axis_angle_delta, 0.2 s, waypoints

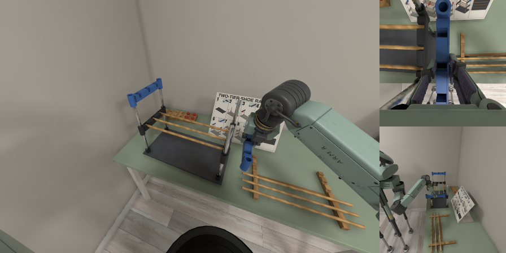R 644 -69 260, 38 5 -92, -2 -100 -6, 26. Base. Camera 236 29 624, 72 26 -64, 34 -94 0

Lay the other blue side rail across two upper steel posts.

position: 0.1 0.0 5.7; rotation: -0.90 0.17 -0.40 1.3; gripper: 0.1
base: 0.0 0.0 0.0
